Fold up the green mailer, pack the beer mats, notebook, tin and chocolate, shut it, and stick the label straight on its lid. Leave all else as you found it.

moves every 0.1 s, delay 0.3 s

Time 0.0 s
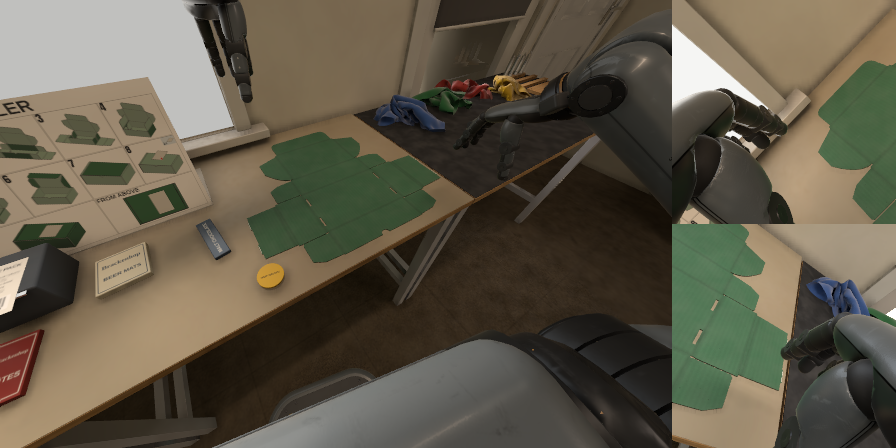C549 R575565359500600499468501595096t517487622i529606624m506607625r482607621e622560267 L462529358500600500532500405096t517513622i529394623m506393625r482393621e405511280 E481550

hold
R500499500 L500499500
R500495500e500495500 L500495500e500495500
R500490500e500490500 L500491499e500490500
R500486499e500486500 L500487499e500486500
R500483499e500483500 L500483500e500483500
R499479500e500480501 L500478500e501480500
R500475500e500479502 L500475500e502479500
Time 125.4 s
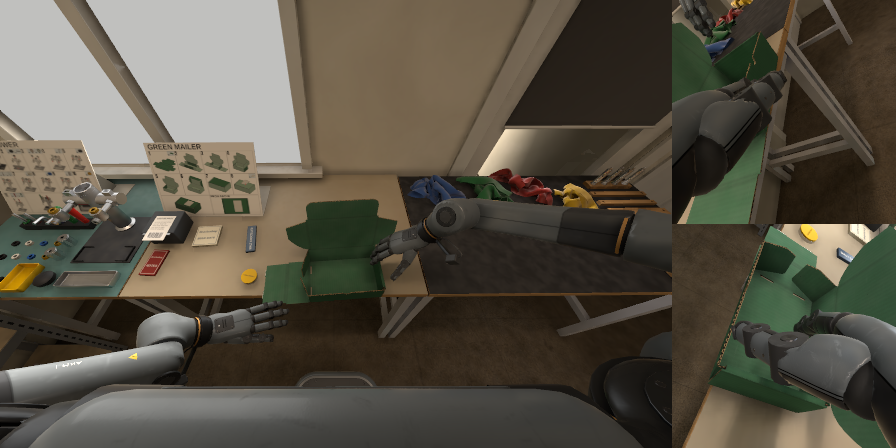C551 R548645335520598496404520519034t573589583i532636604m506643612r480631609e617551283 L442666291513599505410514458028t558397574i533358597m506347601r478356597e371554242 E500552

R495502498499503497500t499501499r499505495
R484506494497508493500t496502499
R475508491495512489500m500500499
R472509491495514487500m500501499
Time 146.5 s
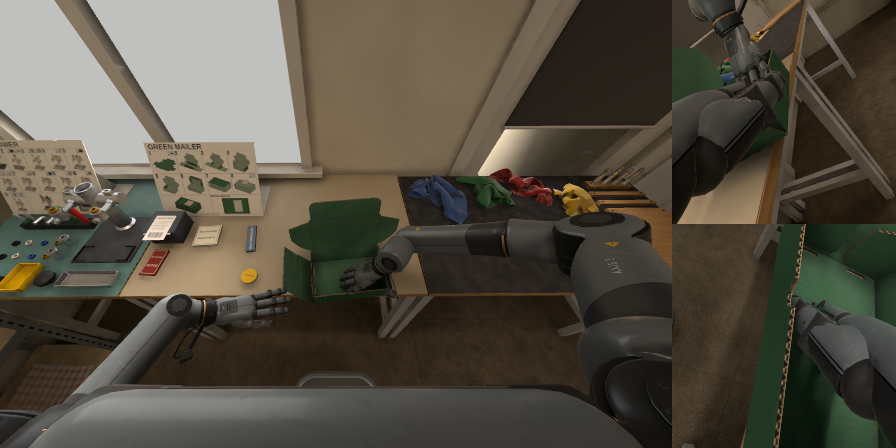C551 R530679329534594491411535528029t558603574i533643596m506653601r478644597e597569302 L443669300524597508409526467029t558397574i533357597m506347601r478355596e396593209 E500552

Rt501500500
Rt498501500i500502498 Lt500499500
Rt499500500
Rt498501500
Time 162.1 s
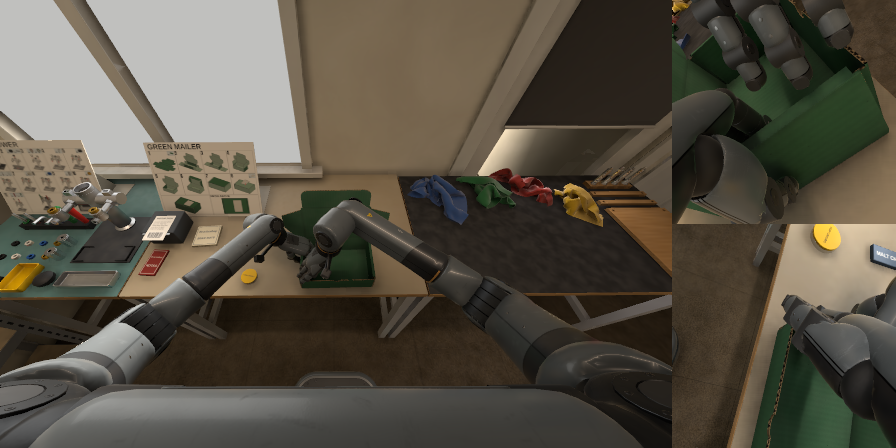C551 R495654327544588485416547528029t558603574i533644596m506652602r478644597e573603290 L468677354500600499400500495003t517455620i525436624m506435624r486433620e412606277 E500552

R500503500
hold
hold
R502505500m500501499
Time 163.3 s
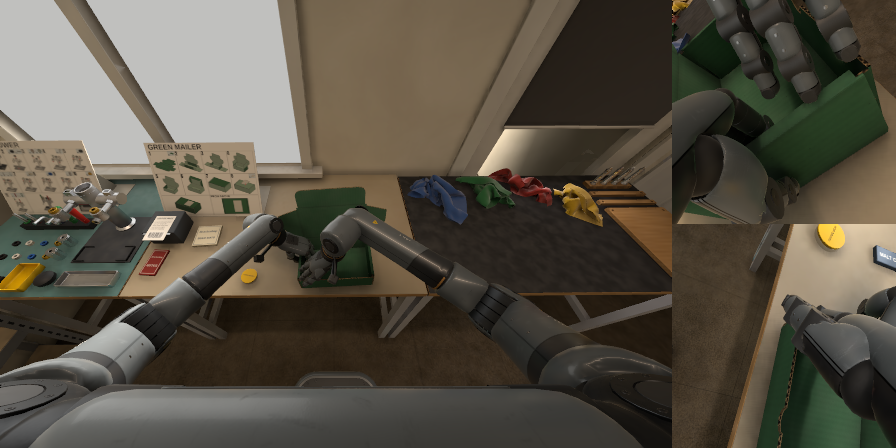C551 R497659327540591488414542528032t558603574i533644596m506658595r478644597e575604287 L468677354500600500400500495004t517456620i525436624m506435624r486434620e412606278 E500552

R506508502m500493508 Lt502492497i500505499m500503499r500501500
R509509502m500491510 Lt500501500i500499500m500499500r500499500
R508510502m500490511 Lt500501500i500499500m500499500r500499500
R506511501m500488514 Lt500502500i500499500m500498500r500498500
R505511501m500487515 L500501501t500502500i500498500m500498500r500497500
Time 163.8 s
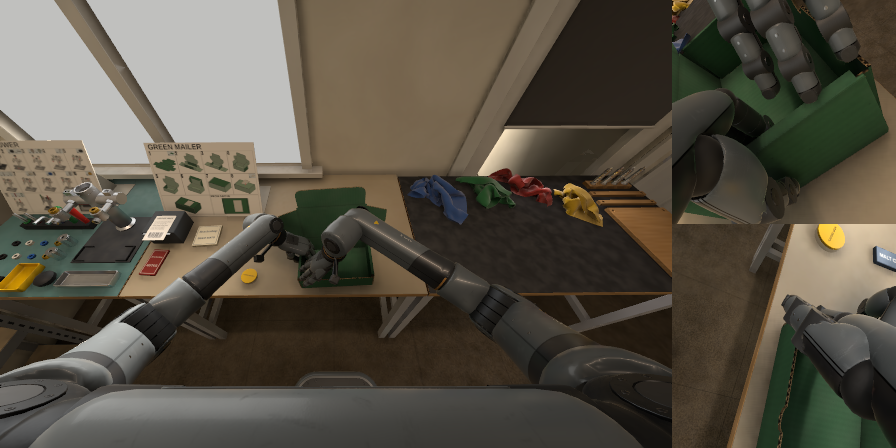C551 R498659327540591488413542528032t558603574i533644596m506658594r478644597e577604287 L468677354500600500400500495005t517456621i525435624m506434624r486434621e412606278 E500552

Rm500486516 Lt500503500i500496500m500496500r500496500
Rm500485517 Lm500498500r500499500
Rm500484518 Lt500507501m500501500r500501500
Rm500483518 Lt500510502i500501500r500503500
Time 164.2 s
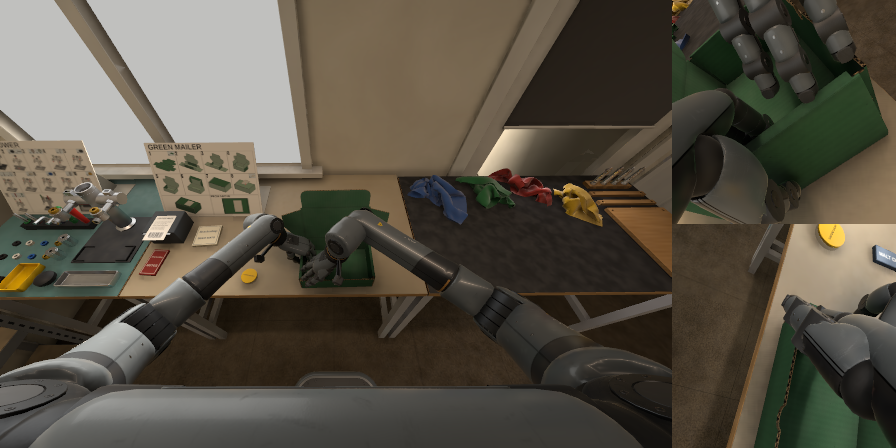C551 R498660327539592489413540528032t558603574i533644596m506659594r478644597e577605286 L468677354500600500400500495010t517459621i525433624m506432624r485431621e412606278 E500552

R505510501m500483519 Lt500510502i500502500r500502500
Rm500482519 L500501502t500508501
Rm500481519 L500501503t500505501
Rm500481519
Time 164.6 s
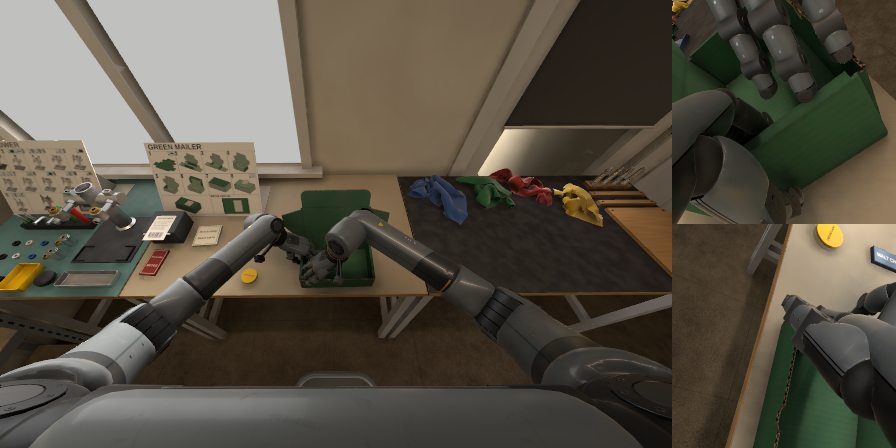C551 R498660328538592489413540528031t558603574i533644596m506657596r478644597e577605286 L468677354500600500400500495021t517469623i526431624m506432624r486432621e412606278 E500552

Rm500480520
hold
Rm500480520
R504507500m500479520 Lt500506500i501494500m500494500r499494500
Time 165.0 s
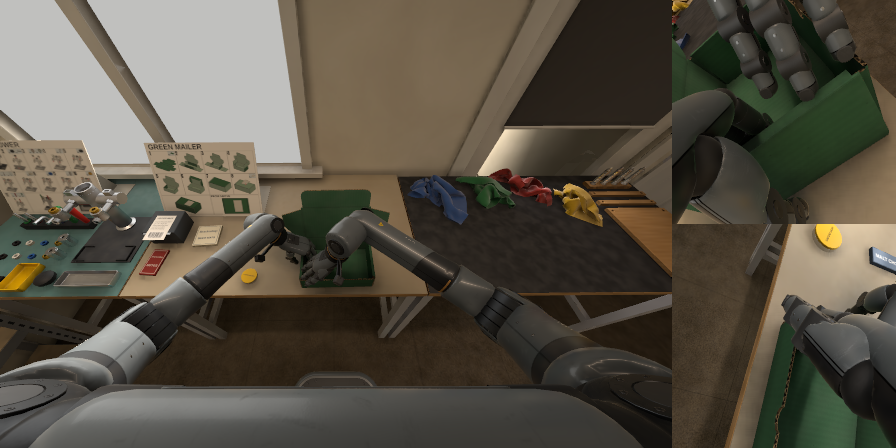C551 R498660328538592489412539528031t558603574i533644596m506656597r478644597e578605286 L468677355500600500400500495025t517474623i525432624m506432624r486432621e412606279 E500552

R500501500m500478521 L501501501t500512500i501489500m500489500r499489500
R497495500m500478520 L502501501i501489500m500489500r499489500
R496492499
R504488500497502494500 L502492501t500503500
R520482504498503496500m500490507 L503478500
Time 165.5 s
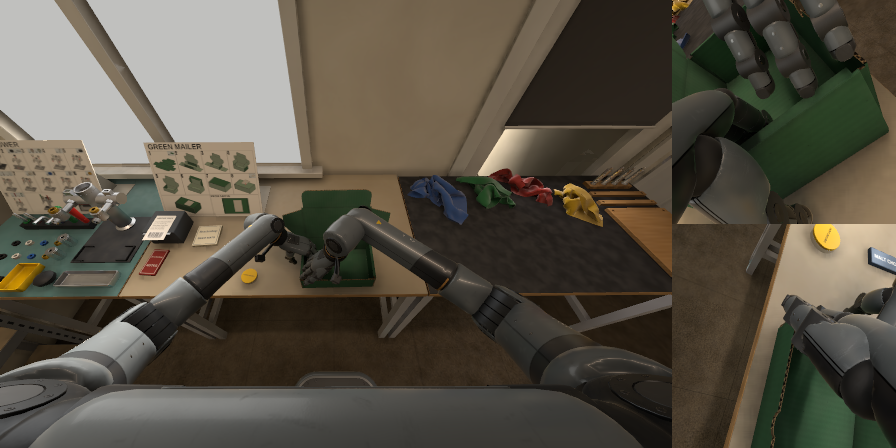C551 R497657327540591488414541529027t558603574i533644596m506649606r478644597e576604287 L469677354500600500400500495044t517483624i526423625m506422625r485422621e412606278 E500552

R536481509499504499500m500504497 L502468500
R547489513500505501500m500514488 L501467499500499500500
R548499514501505502500m500515487 L498469497500498499500
R543506513501505501500m500511489 L490472495500497499500
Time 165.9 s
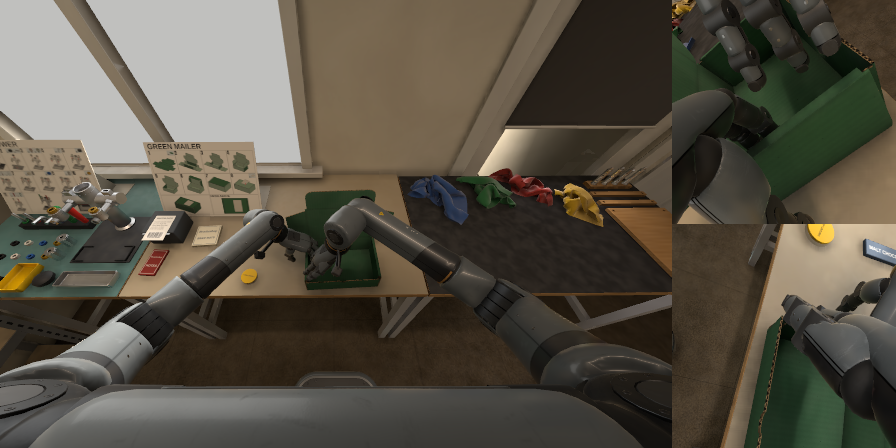C551 R505651329542590485416545532020t559603574i533644596m506635617r478644597e581602287 L470669354500600500400500495050t517486624i527420624m506420625r484420621e410604277 E500552

R531513511500504501500m500506494 L476478491500496498500
R515522508500503500500 L460486486500493496500
R505528505 L450491483500491495500
R502529503500501499500 L447492482501491494500
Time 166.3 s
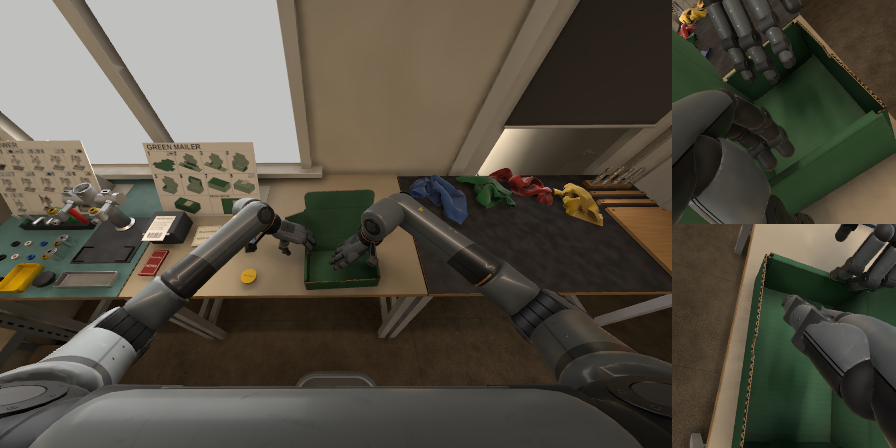C551 R522653335538591483417541538028t558603574i533644596m506651603r478644597e592599281 L464657352501600500400501490050t517486624i527420624m506420625r484420621e402602273 E500552

R504529503500501500500 L448491481501491494500
R505529504 L449491481501491495500
R504527504501501500500 L460493485500493496500
R502522502 L476497492500496498500
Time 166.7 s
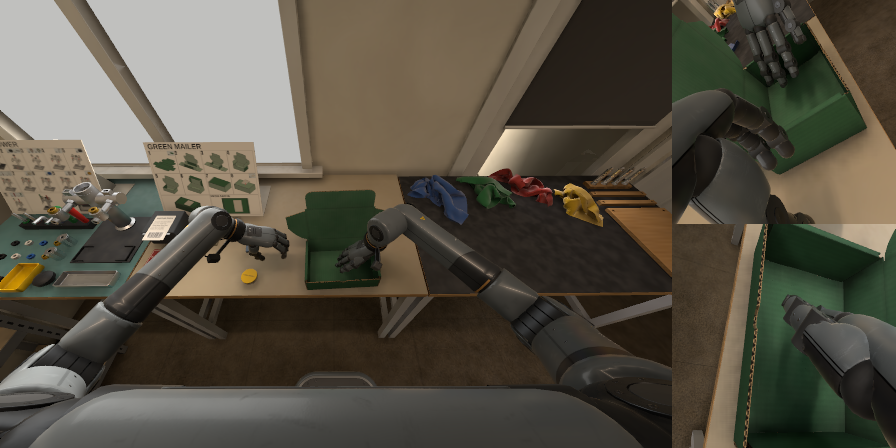C551 R525665336538591481418542539029t558603574i533644596m506653602r478644597e591602279 L443652344509600503403510477050t517486624i527420624m506420625r484420621e391598256 E500552

R501518501500501500500 L489499497
R500516501
R500511500 L500500500499500500500
R501506499
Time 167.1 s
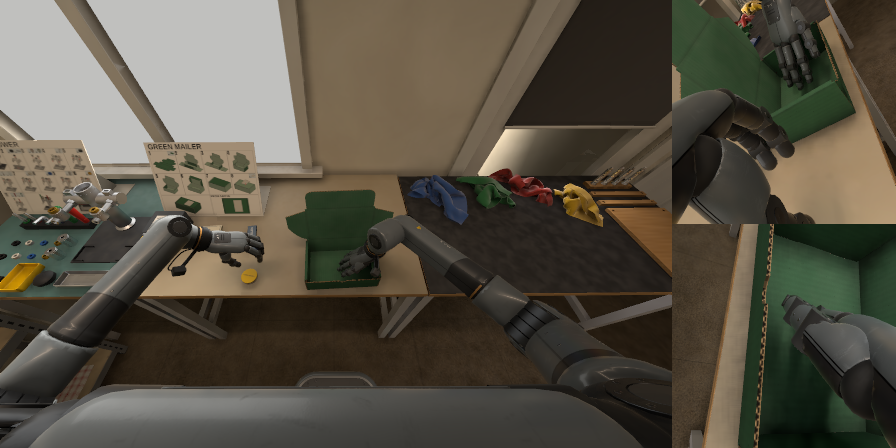C551 R526675338538591481419543541029t558603574i533644596m506653602r478644597e588604279 L431650340513599504406514470050t517486624i527420624m506420625r484420621e387595247 E500552

hold
hold
hold
Rm500498503
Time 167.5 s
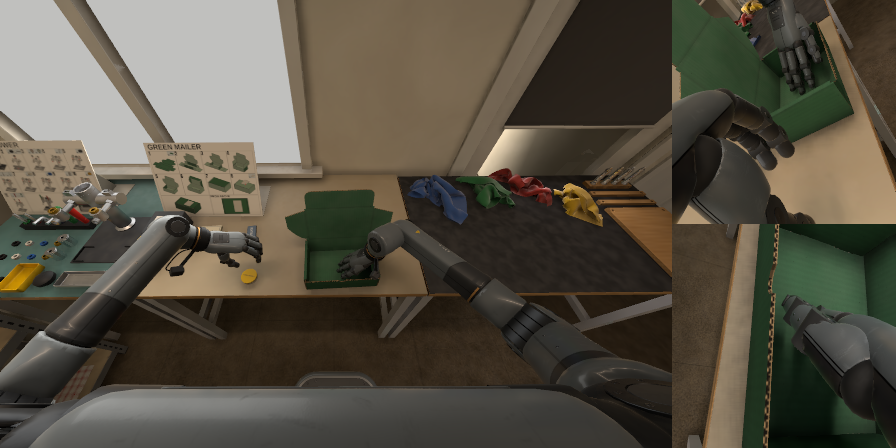C551 R525678338536592482418540542030t558603574i533644596m506654600r478644597e587605278 L431650340513599504406513470050t517486624i527420624m506420625r484420621e387595248 E500552

R501504499
hold
R500505500m500498502
R500505500m500499502
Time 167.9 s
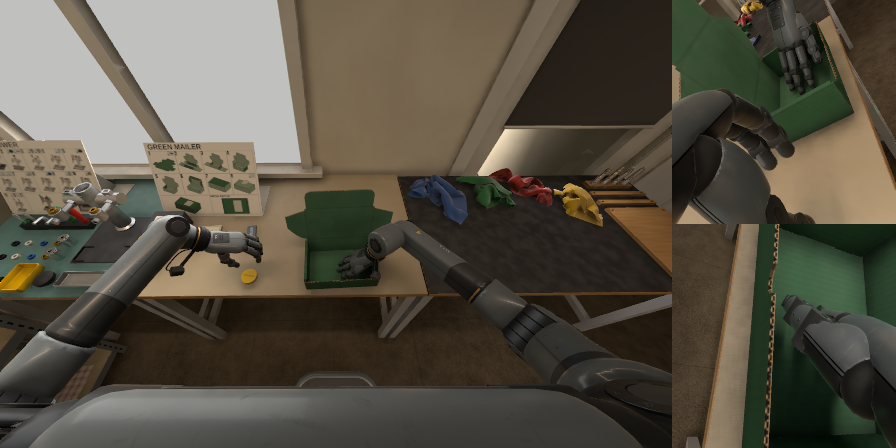C551 R525678338536592483418540542030t558603574i533644596m506654600r478644597e588605278 L431650340513599504406513470050t517486624i527420624m506420625r484420621e387595248 E500552

Rm500498502
Rm500497503
hold
hold
Lt505498501i500496500m500499500
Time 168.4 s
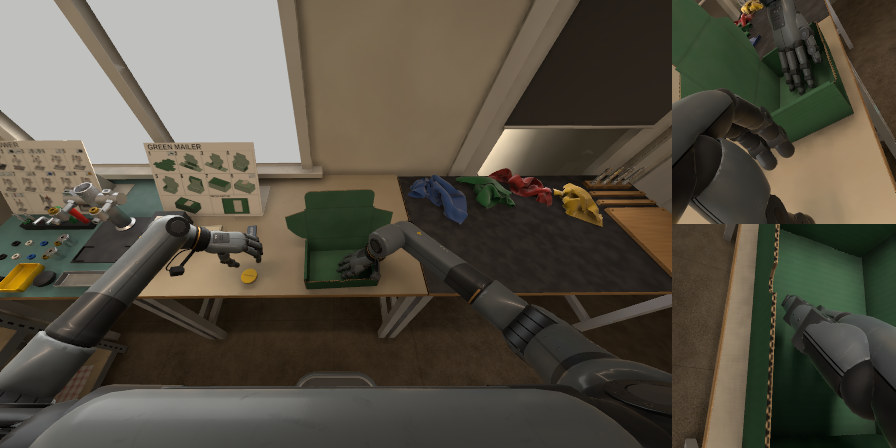C551 R525678338535592483418539542029t558603574i533644596m506654600r478644597e588605277 L431650340513599504406513470050t517486624i527420624m506420625r484420621e387595248 E500552

Lt530483499i502484499m500488502r500495501
Rm500497503 Lt550461486i504457488m500463499r498480500
Rm500497504 Lt548441469i506449478m500443487r496459493
Lt519433456i505459476m500445478r495448480
Lt487445463m500465479r496459478
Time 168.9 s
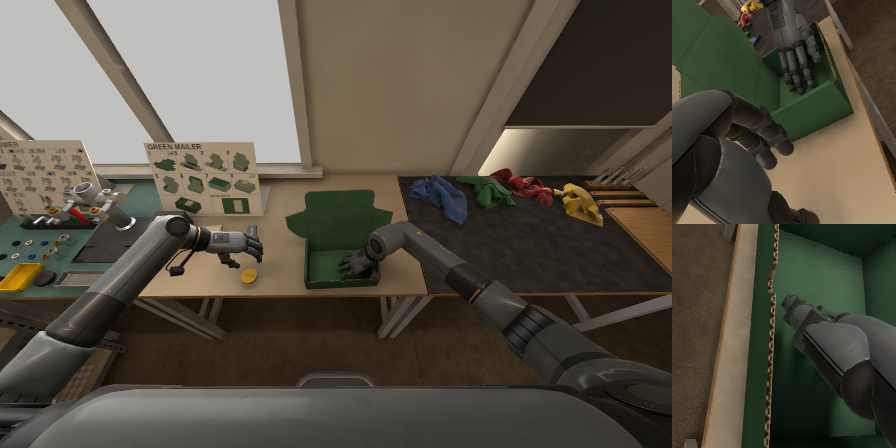C551 R525678338535592483418539542029t558603574i533644596m506653601r478644597e588605277 L431650340513599504406513470051t536478624i528409624m506412626r484417621e387595248 E500552

Lt481468479i501491491r498478484
Lt488488493m500495494r499492492
Lt496497498
L497508510500498499500i500499499
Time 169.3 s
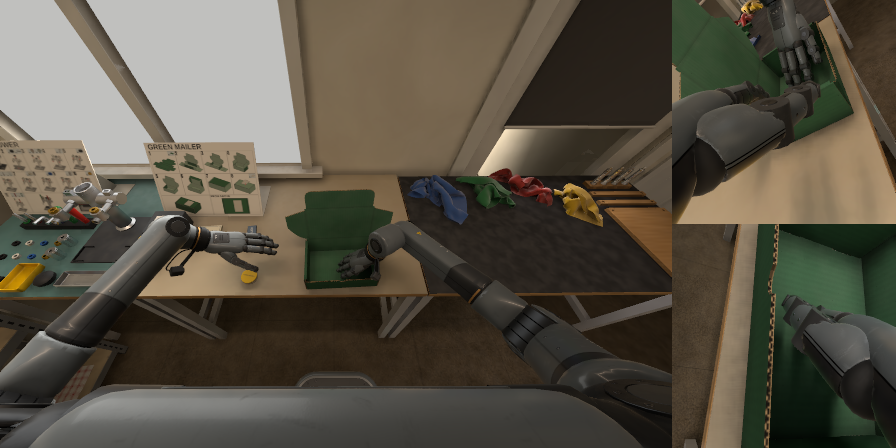C551 R525678338535592483418539542029t558603574i533644596m506653601r478644597e588605277 L431650340513599504406513470032t566403578i533360600m506350605r479361602e387595248 E500552

L491522527501496498500r500499499
R501506500 L489529541501496498500
L493526547501497498500
Rm500496504 L499520550
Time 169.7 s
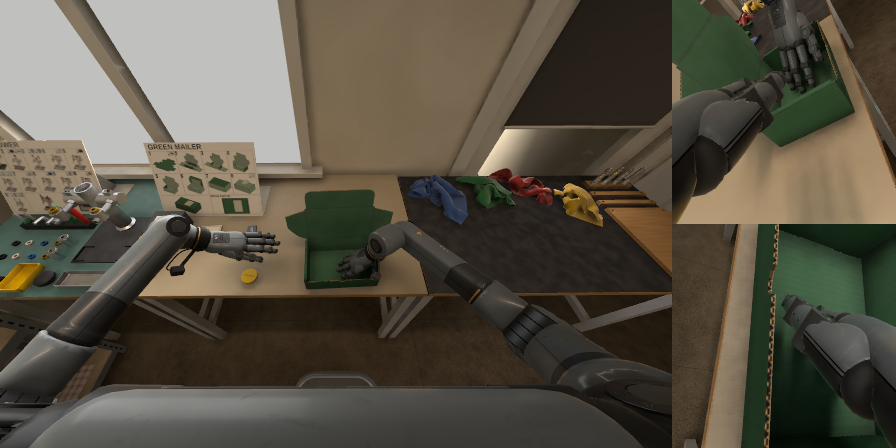C551 R525678338535592483418539542029t558603574i533644596m506653601r478644597e588605278 L429654346514599505407515467028t558397574i533357596m506347601r478356597e389597252 E500552

L502516552500499500500
L515510542
L537504520
L539501497501500501500
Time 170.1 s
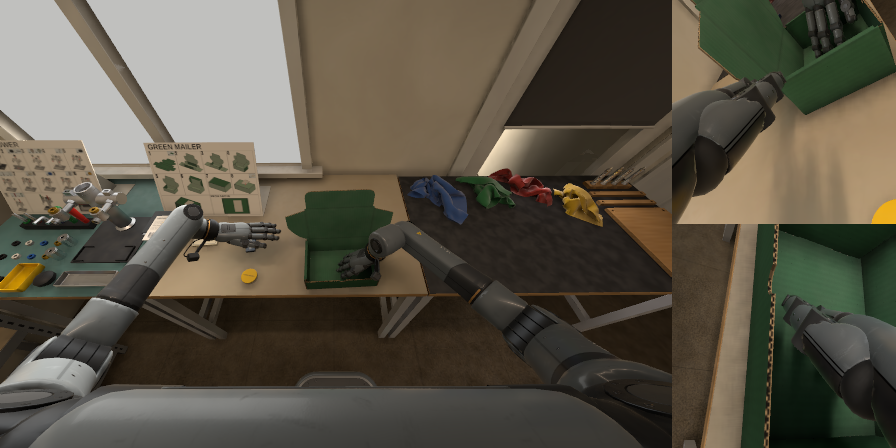C551 R525678338535592484418538542029t558603574i533644596m506653601r478644597e588605277 L428663363517598505408517465028t558397574i533357596m506347601r478356597e399599273 E500552

R502505498 L523499481501502501500
L509500475501503500500
L508502474
L512502474
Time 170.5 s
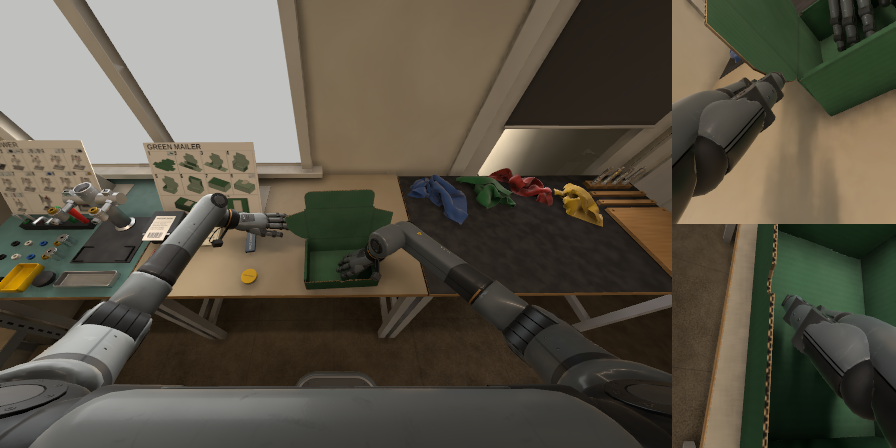C551 R525678338534592484417538542029t558603574i533644596m506653601r478644597e587605277 L440664368515599506408516466028t558397574i533358597m506347601r478356597e402602274 E500552

R502506499m500496505 L515500474500500500500
L517498473499499500500i500498498
Rm500497504 L516497474499499500500
R502505499 L518497480500498500500i500498497
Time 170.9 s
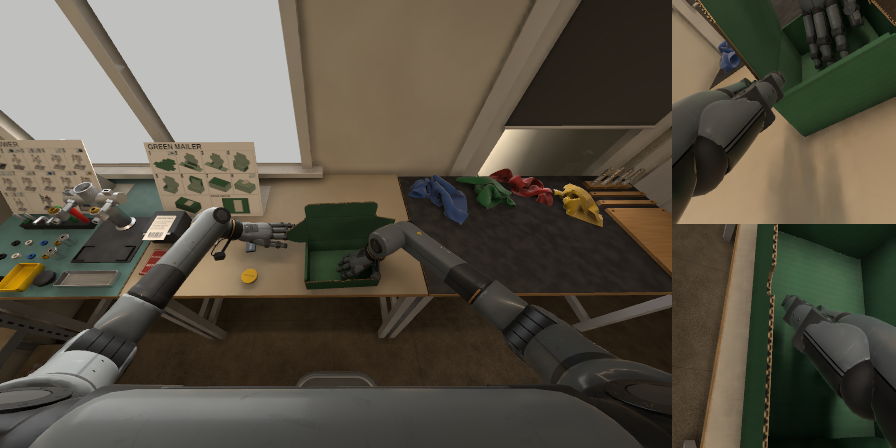C551 R525678338534592483418538542029t558603574i533644596m506652602r478644597e588605277 L445665356516599506408517466028t558397574i533359598m506347601r478356597e400604263 E500552

L523495490500495500500i500498498
R502506499m500497503 L527492499500494500500i500499499
L527489509500495500500i500501501
L526491512500496500500m500496496
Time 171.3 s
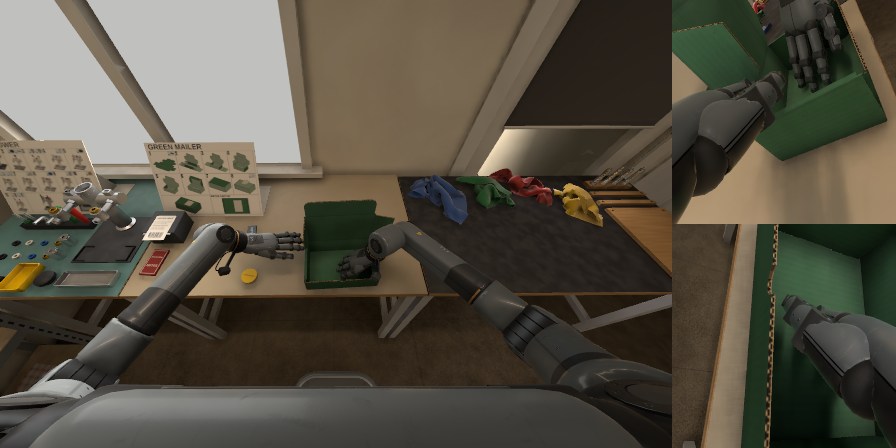C551 R525678338535592484418538542029t558603574i533644596m506653602r478644597e588605277 L452663348516599506409517462028t558397574i533357596m506349603r478356597e399606254 E500552

L524495510501497500500m500496495
L524499505500498500500
R501506498 L524500503500498500500m500500499r500498498
Rm500495506 L521501507500498500500m500501501r500498497
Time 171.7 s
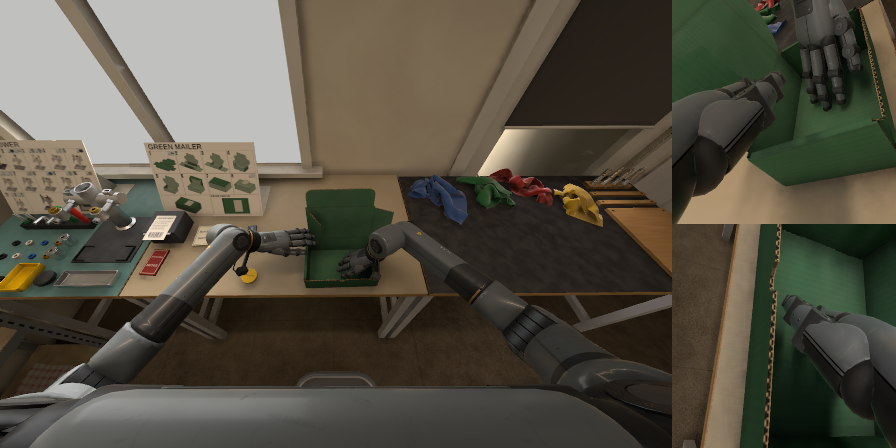C551 R525678338535592483418538543030t558603574i533644596m506654600r478644597e588605277 L463659350515599508413517454029t558397574i533358597m506346601r478357599e402608255 E500552

L515503515500497500500
L509504516500497500500r500498498
Rm500494507 L503503510r500499499
R501506497m500493508 L499502495r500499498
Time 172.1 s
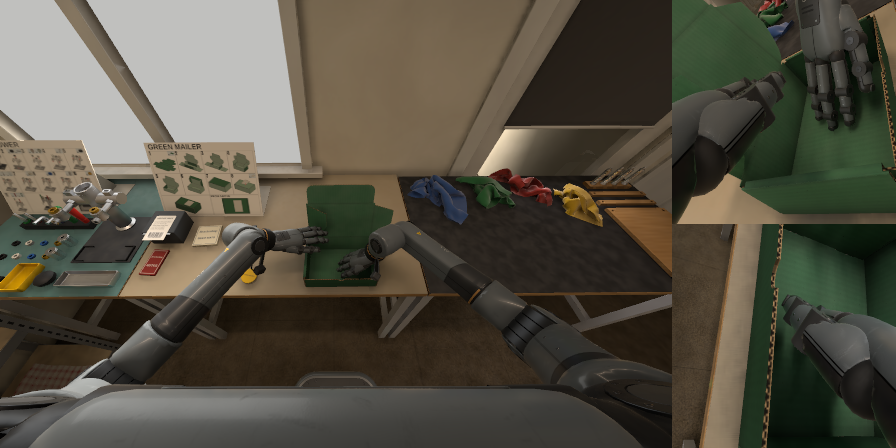C551 R525678339535592484418538543030t558603574i533644596m506655599r478644597e587605278 L472659353515598508415517450028t558397574i533358596m506347601r478356597e407611259 E500552

L497501476499501501500r500499498
Rm500492509 L493502464499502501500
L490501461499502500500r500499499
R501506496m500491510 L483499463500502500500
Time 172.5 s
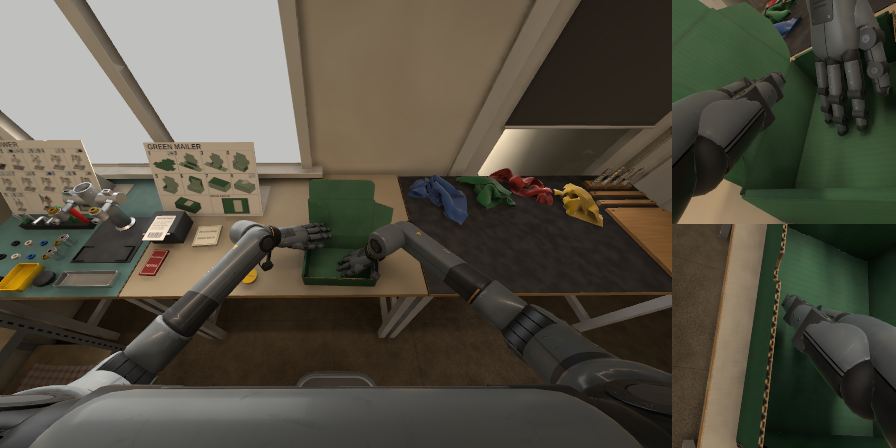C551 R525678339534592484418538543030t558603574i533644596m506655598r478644597e588605277 L473660352516598509415518450028t558397574i533358596m506347601r478355596e407611255 E500552

L477498465r500501501e484489464
Rm500490511 L480498473r500501502
Rm500490511 L490499488r500501502
R502507496m500489511
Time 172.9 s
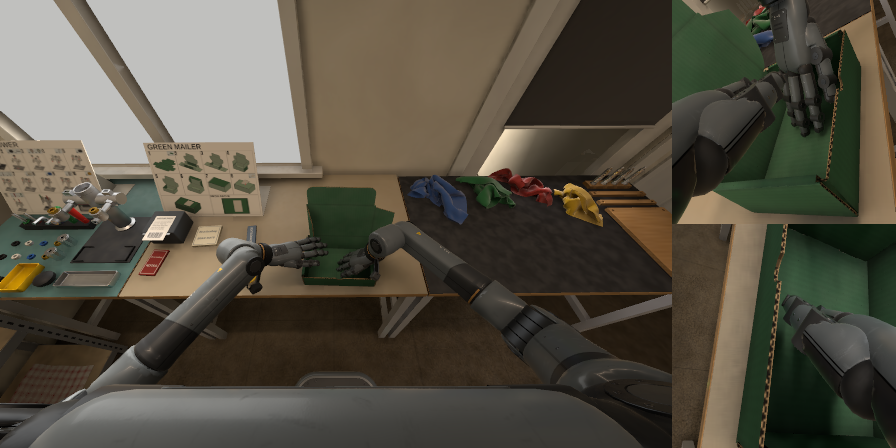C551 R525679339534593484418538543030t558603574i533644596m506655599r478644597e588605277 L467660335515598509414518452028t558397574i533358596m506347601r478354595e400608240 E500552

hold
Rm500489511
hold
R504504495m500489511 L499500500499500501500
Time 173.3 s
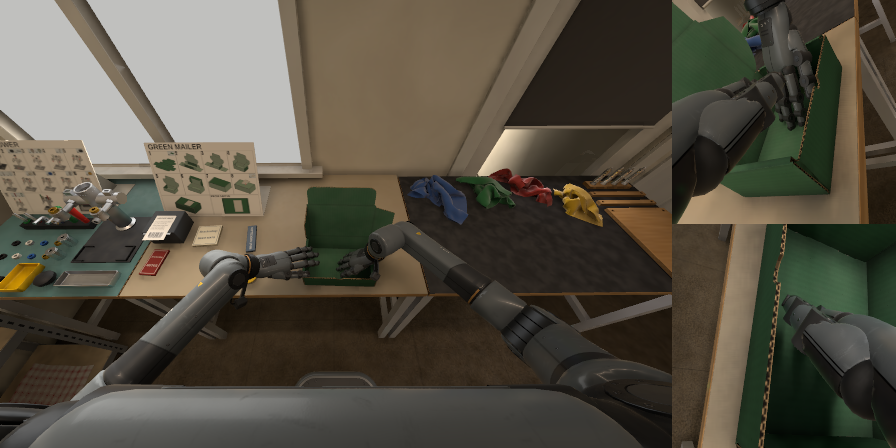C551 R525678339534593484418537543029t558603574i533644596m506654600r478644597e588605277 L463659330515598509414518452028t558397574i533358596m506347601r478356597e398606236 E500552

R506486494496500496500 L488492500496499507500
R510465492496503497500m500489511 L478484499492499513500
R515452493498503500500m500499502 L484482497491497515500
R522450492501500503500m500507494 L497484496492494514500
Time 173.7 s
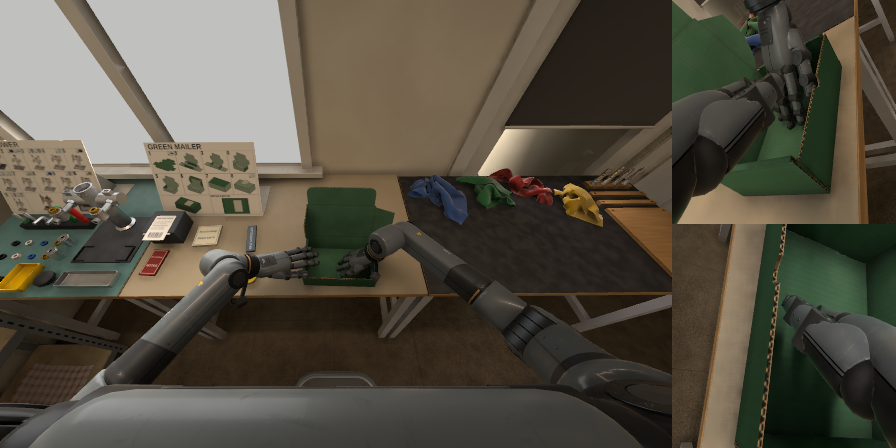C551 R525678338534592483418538543028t558603574i533644596m506652603r478644597e589604277 L462659330513599507414515452028t558397574i533358596m506347601r478356597e397605237 E500552

R531459490503499506500m500508492 L508487496492493512500
R540472490504498509500 L514489497492493511500
R548487490505497512500m500503496 L518491500492493511500
R554498491507496514500 L520493502493493510500
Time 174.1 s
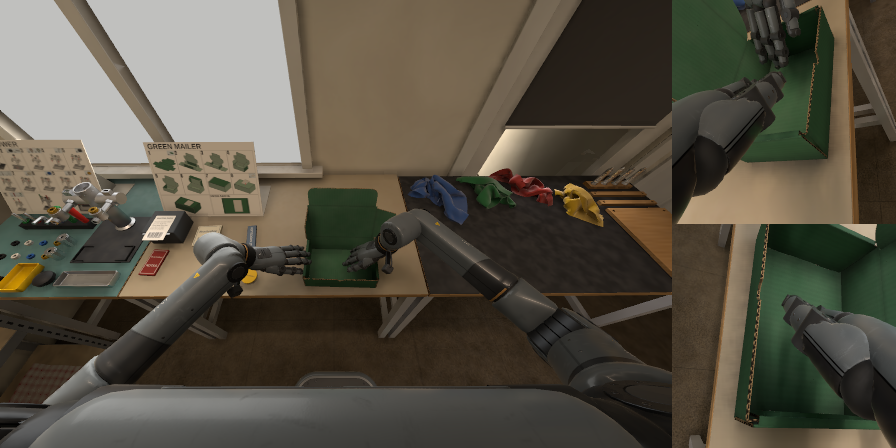C551 R535657334529594484417534545027t558603574i533644596m506650605r478644597e602598270 L457651328491599493417488445028t558397574i533358596m506347601r478356597e396604244 E500552

R555504496507495514500 L522494504493494509500
R553506504507495513500 L523495505494495508500
R547510518506494512500 L524499509495496507500
R541514532505492511500 L524503511496497505500
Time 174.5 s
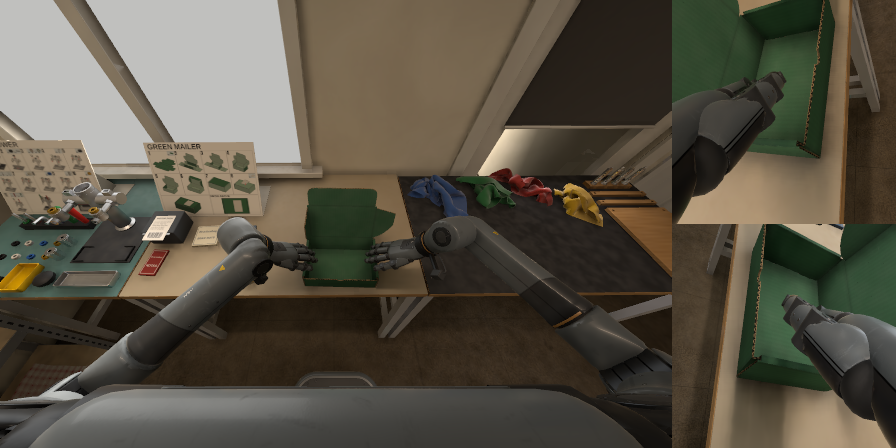C551 R553654331513599493411514543029t558603574i533644596m506653602r478644597e613592251 L464648328478596482426472439028t558397574i533358596m506347601r478356597e402608256 E500552

R535515537504492510500 L523507512496497503500
R529514533503493508500 L522513511497498502500
R518508519502496505500 L517529506499499502500
R506502506 L511544501
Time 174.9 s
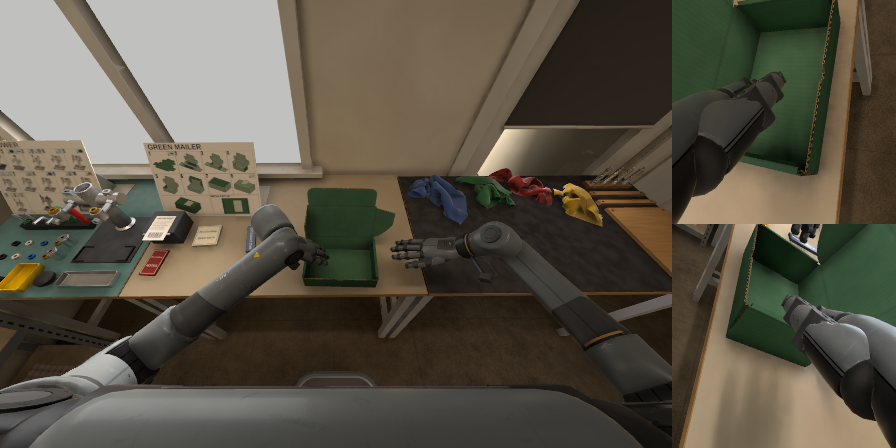C551 R571659341493600502406493534029t558603574i533644596m506653601r478644597e609596254 L474648332471592473433460438028t558397574i533358596m506347601r478356597e412610268 E500552

L507548498
L506543498
L503531499
L501519499500500499500
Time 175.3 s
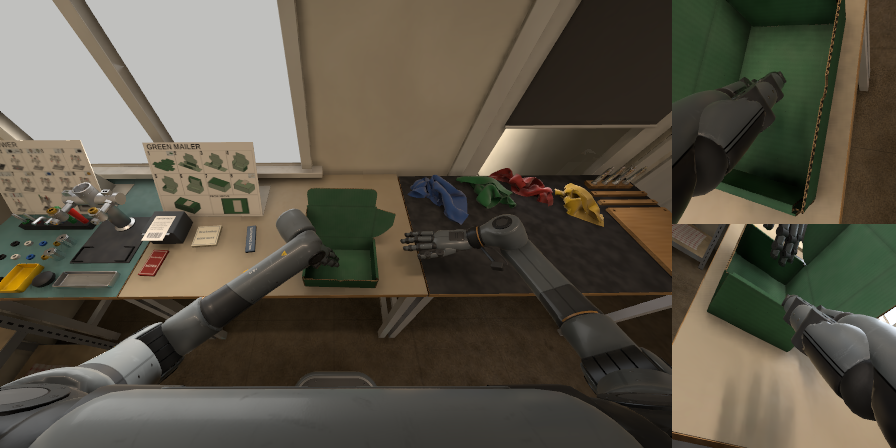C551 R578662348486599503405486529029t558603574i533644596m506653601r478644597e606597260 L481662334468590470435456438028t558397574i533357596m506347601r478356597e418612270 E500552

L499512500
L500510499
L499507499m500500501
Lm500501501
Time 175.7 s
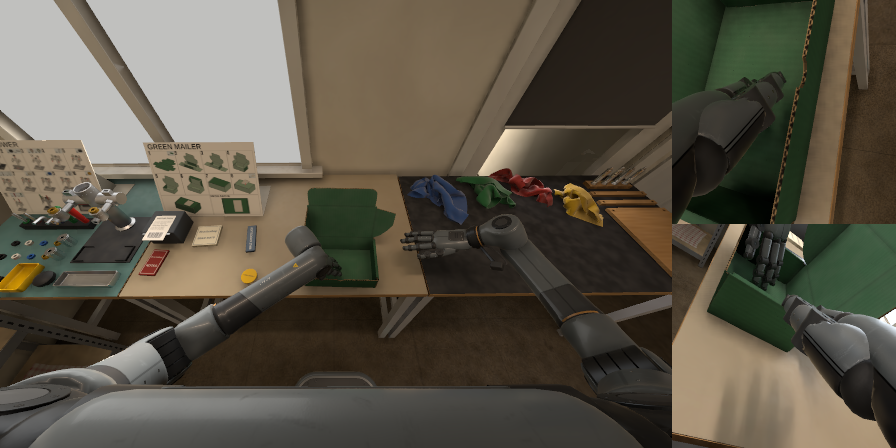C551 R578662348487599503405486529029t558603574i533644596m506653601r478644597e607597260 L482674333469590470435457438028t558397574i533357596m506347601r478356597e419613269 E500552

Lm500501501
hold
hold
L499504499m500501501
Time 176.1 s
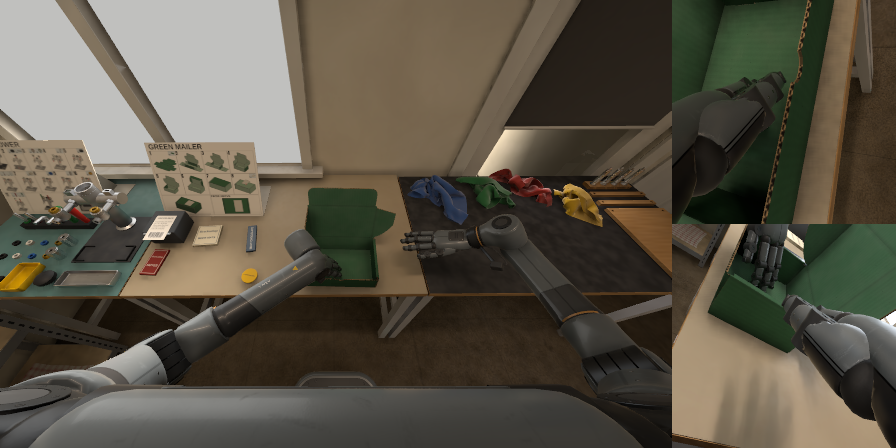C551 R578661348487599504405487529029t558603574i533644596m506653601r478644597e607597260 L483675334471591472434460437028t558397574i533357596m506347601r478356597e420613269 E500552

R502501509501501501500
R506503528502503503500 Lm500501502
R506505541501503503500 Lm500501502
R502508543500502502500
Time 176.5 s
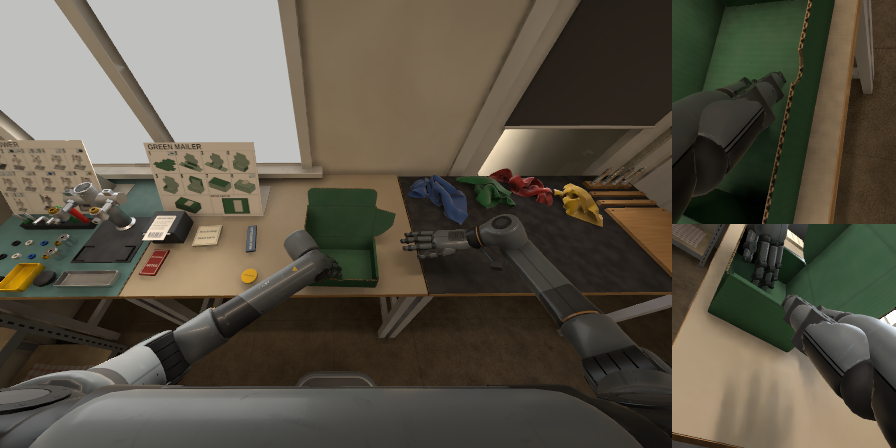C551 R578661348487599504405486529029t558603574i533644596m506653601r478644597e606597261 L482675334471592472434460436028t558397574i533357596m506347601r478356597e419613268 E500552

R498509541
R495510539
R485508530
R466503514
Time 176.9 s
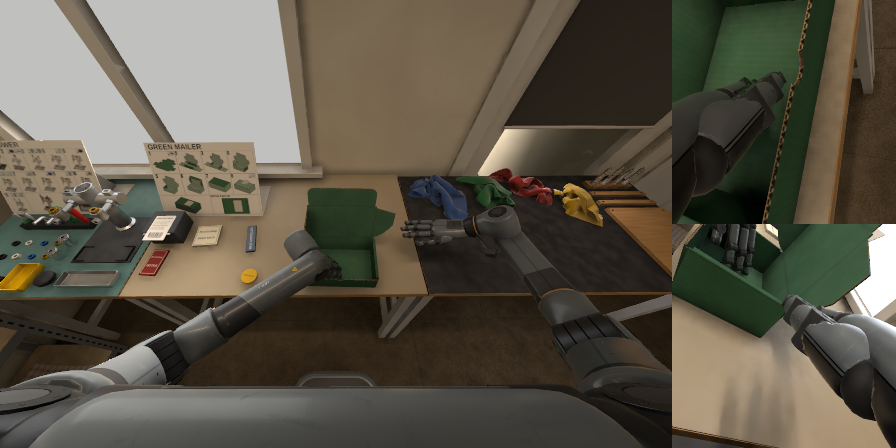C551 R579664365483598505407482532029t558603574i533644596m506653601r478644597e597596280 L482675334471592473434460436028t558397574i533357596m506348602r478356597e419613268 E500552

R461500497501499499500
R477499482501498499500e508515474
R492500474500498500500 Lm500500501
R494501473500498501500i500499500 Lm500501501
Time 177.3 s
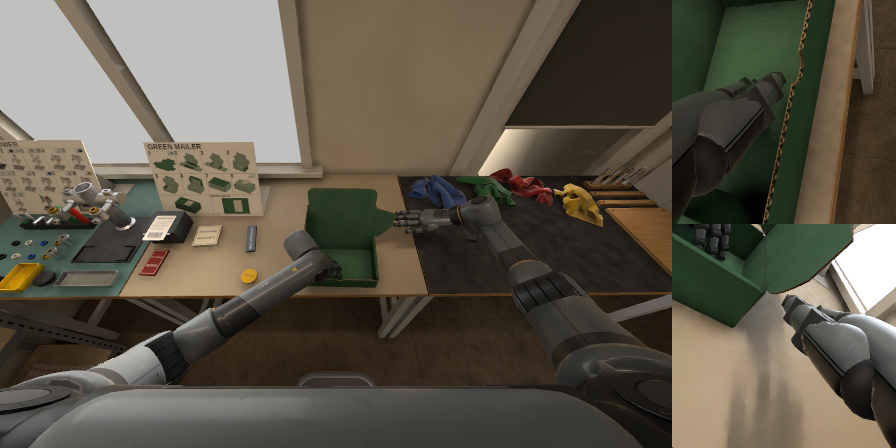C551 R569666374483598505407482532029t558603574i533644596m506653601r478644597e592596286 L483675334471592473434460436028t558397574i533357596m506348602r478356597e419613268 E500552

R490501474 Lm500501500
R487499474500500500500 Lm500499499
R485498473500501500500 Lm500500501
R485497473500501500500 Lm500500501
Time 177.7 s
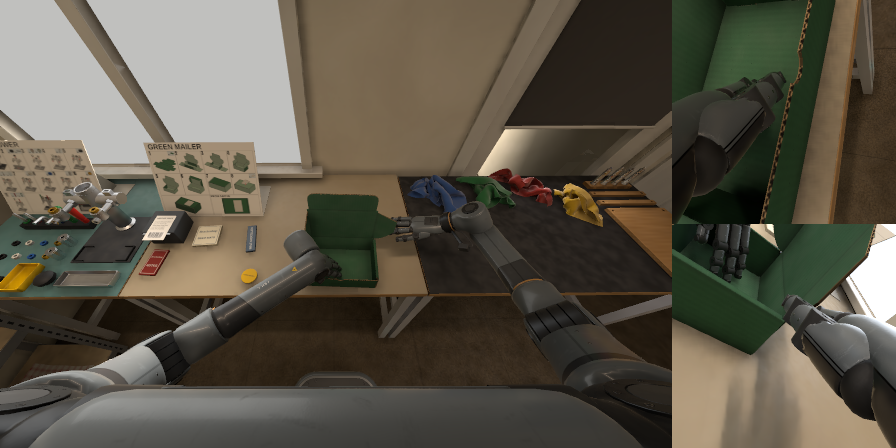C551 R563666363483598506406482530028t558603574i533642598m506653601r478644597e596601273 L482675334471592473434460436028t558397574i533357596m506347602r478356597e419613268 E500552

R483496478500502500500 Lm500501501
R477495487500504500500i501504494 Lm500503503
R473493497499505500500m500501499 Lm500503502
R473490506500505500500 Lm500500499
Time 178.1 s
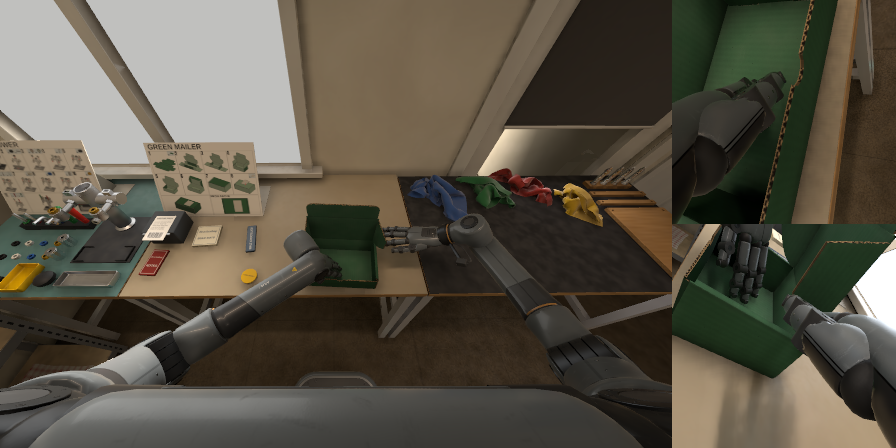C551 R558665352484598506407483533027t558603574i533639601m506653601r478644597e601602261 L482675334471592473434460437029t558397574i533357596m506347602r478356597e419613268 E500552

R474490510500504500500
R474494507500503501500m500505495e492505506 Lm500501501
R476498503500502501500m500505495r500501499 Lm500501502
R477500501500502500500m500505495 Lm500502502
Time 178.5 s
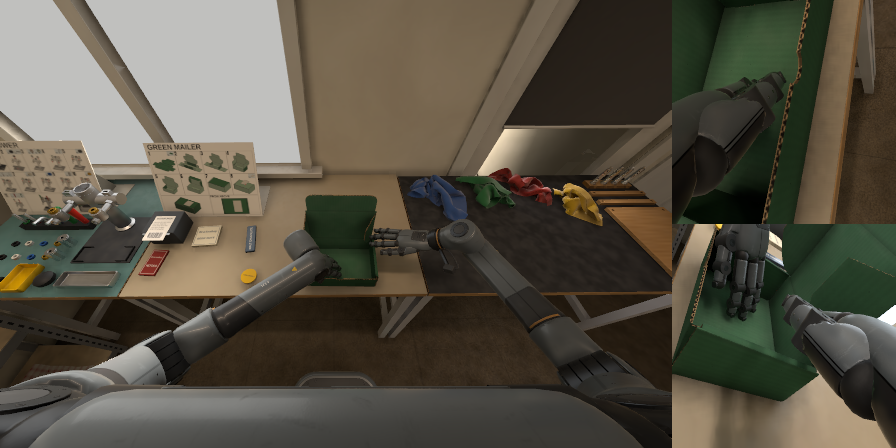C551 R546661351485599507411483542026t558603574i533641599m506649605r478644597e601603260 L482676334471592472435460436029t558397574i533357596m506345599r478356597e419613268 E500552

R481500503500503500500m500503496 Lm500502503
R485501509500503500500m500501499 Lm500503504
R491502509500502500500m500498502 Lm500503504
R497502501 Lm500505506
